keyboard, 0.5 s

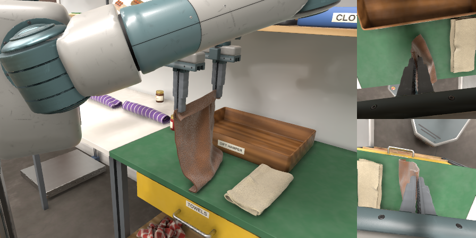R 11 260 772, -1 100 0, -77 0 64, 4. L 143 259 930, 0 100 1, 77 0 -64, 6. Base. Camera 529, 1 36 93, 100 -3 0

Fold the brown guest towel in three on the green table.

R> a7 f15 w42 x1 L> a7 f16 w42 x1
